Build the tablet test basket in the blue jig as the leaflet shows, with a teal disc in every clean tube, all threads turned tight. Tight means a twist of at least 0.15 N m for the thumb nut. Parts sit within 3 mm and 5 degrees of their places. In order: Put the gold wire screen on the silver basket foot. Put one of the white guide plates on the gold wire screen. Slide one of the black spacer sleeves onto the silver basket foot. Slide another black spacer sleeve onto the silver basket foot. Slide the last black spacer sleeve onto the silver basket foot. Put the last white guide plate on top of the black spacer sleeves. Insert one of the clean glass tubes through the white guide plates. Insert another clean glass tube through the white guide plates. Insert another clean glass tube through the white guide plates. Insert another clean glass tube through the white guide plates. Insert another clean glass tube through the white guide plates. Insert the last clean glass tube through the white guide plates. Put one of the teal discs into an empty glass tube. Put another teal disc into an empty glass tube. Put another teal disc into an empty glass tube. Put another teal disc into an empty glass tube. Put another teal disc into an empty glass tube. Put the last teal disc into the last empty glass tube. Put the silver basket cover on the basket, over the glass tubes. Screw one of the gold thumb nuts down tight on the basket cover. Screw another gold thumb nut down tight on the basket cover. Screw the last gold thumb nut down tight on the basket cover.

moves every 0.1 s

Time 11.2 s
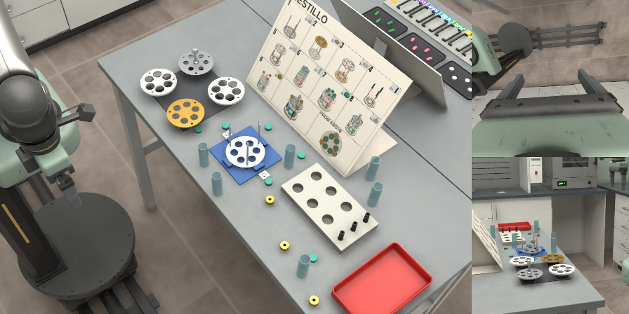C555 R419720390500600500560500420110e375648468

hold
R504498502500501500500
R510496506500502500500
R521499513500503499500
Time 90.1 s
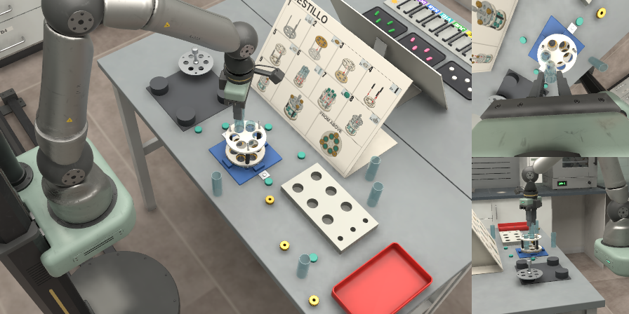C555 R502757467500600501479501402024e433650433

R500506500
R500514500
R500521500
R499523500
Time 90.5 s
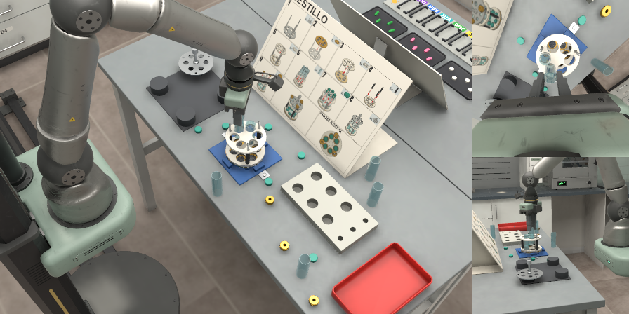C555 R502764467500600501479501402024e436651434

R500520500
R500516500
R500512500
R499509500
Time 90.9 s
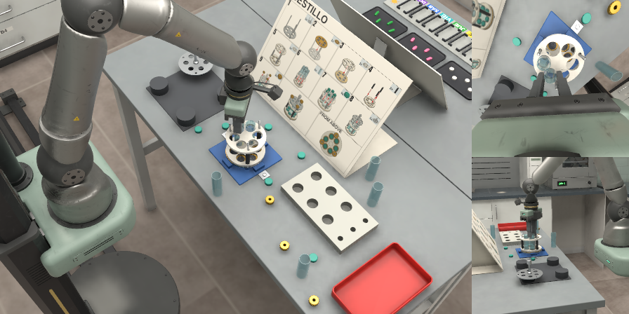C555 R502771467500600501479501402024e440653437

hold
R500501500
hold
hold
R500500500500500500510
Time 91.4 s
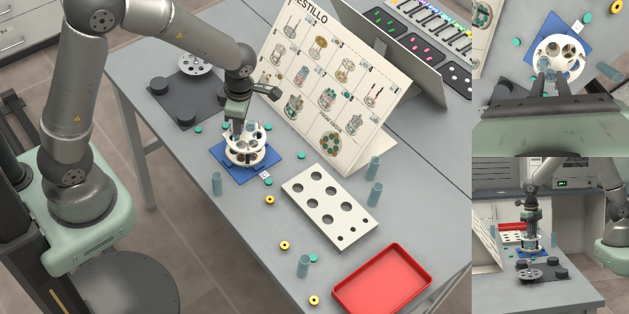C555 R502772467500600501479501402024e441653437

R500500500500500500506
hold
hold
hold
hold
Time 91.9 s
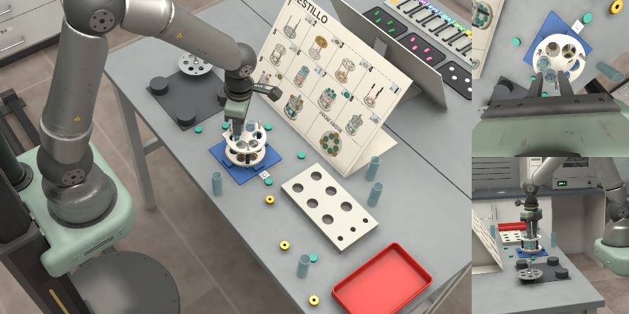C555 R502772467500600501479501402030e441653437

R500492500
R500483500
R498472497
R497465492
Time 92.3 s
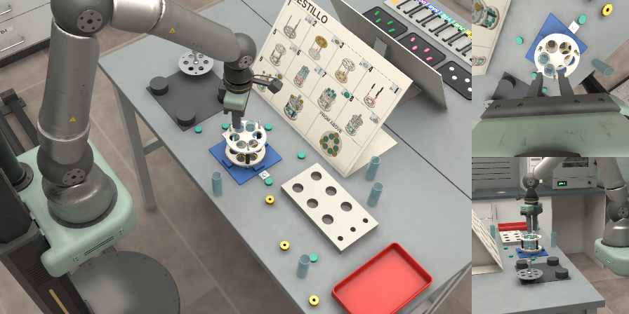C555 R502762466500600501479501402030e436652435

R493469479
R488480467499500501514
R485494459499501501500
R484507458
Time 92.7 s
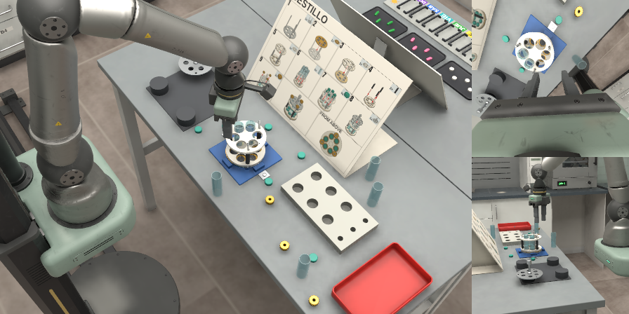C555 R496756451500600500479500402044e425648427

R484516458
R485521460
R487525466500501500500
R490527474
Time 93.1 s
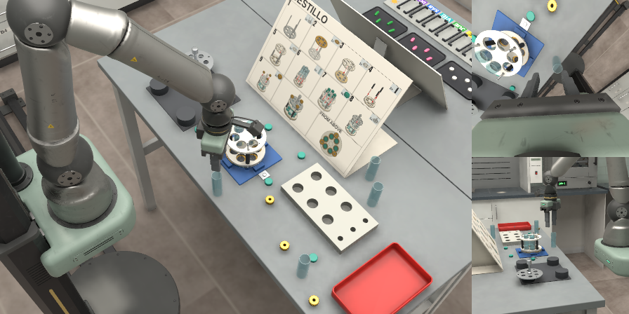C555 R490766435500600501478501402044e423647423

R495523484
R498516494
R499508499
R500502500
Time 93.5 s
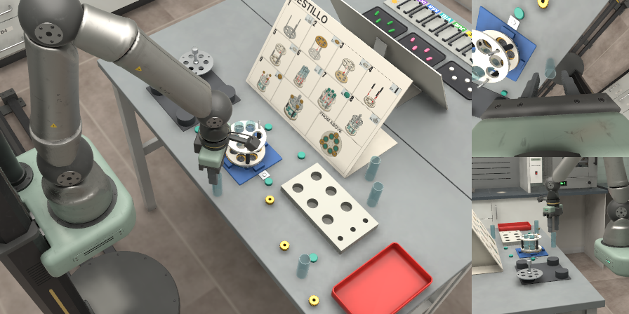C555 R489772432500600501478501402044e427648424

hold
hold
R500505500
R500510500
R500511500499500500500
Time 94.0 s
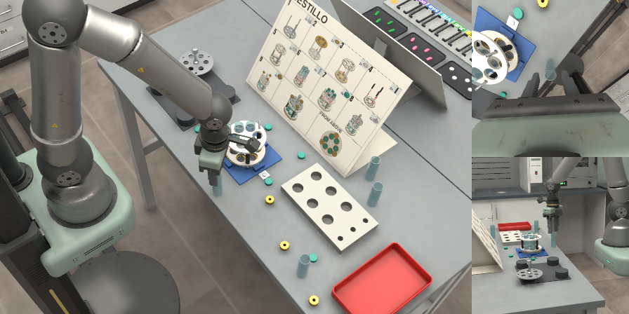C555 R489774432500600501478500403044e429649425

R499509500
R499505500
R500502500
hold
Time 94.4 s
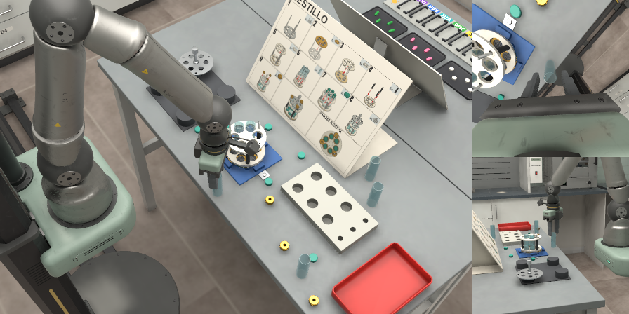C555 R489777432500600500478500402044e431649426

R500500500500500500475
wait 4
R500500500500500500494
hold
hold
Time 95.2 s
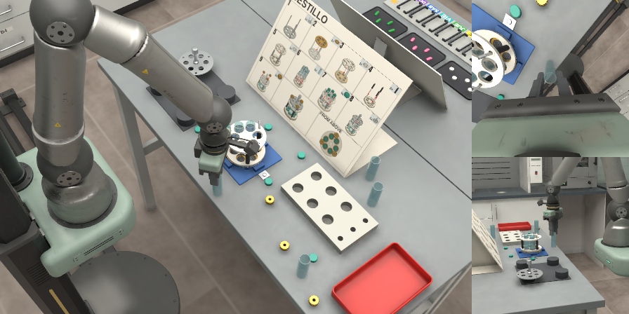C555 R489777432500600500478500402025e431649426

R500491500
R501481501
R502468502
R504459506
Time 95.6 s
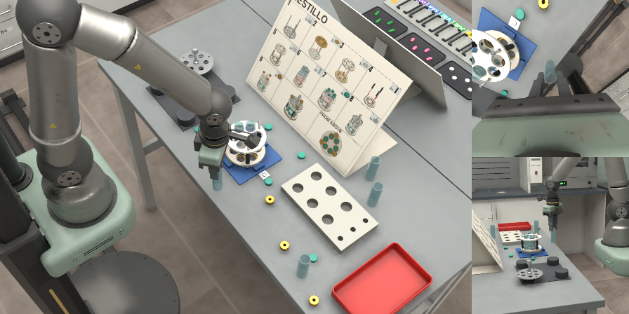C555 R489768432500600500478500402025e424648423

R509456514
R514458522
R518462528500499500500
R520464531
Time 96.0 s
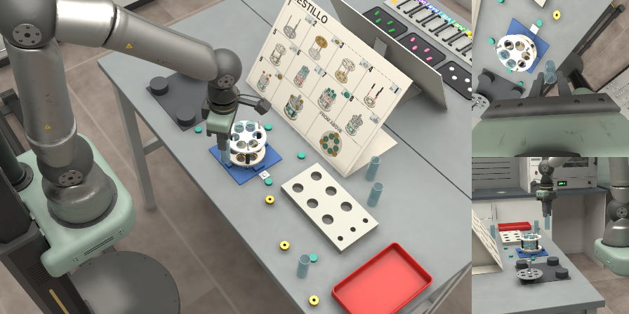C555 R495749441500600500478500402025e418647422

R522471534
R522481534500499501500
R515508522
R506531509
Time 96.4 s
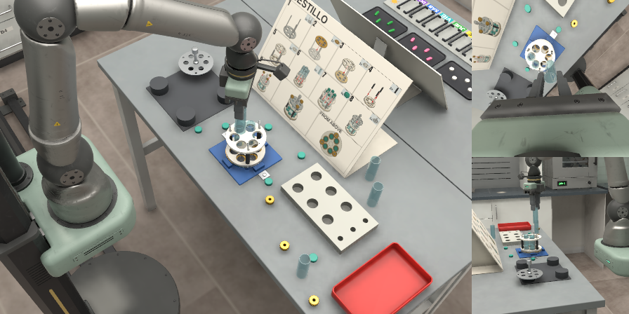C555 R503743454499600499479499402025e426648427

R501533502
R500522500
R500510499500500499500
hold
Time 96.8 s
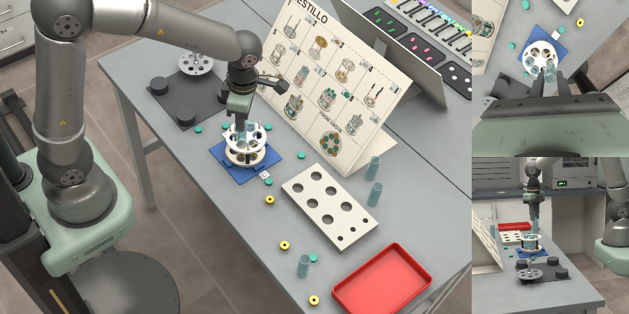C555 R504753455500600499479499402025e430649429

R500500500
hold
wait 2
R500502500
R500504500
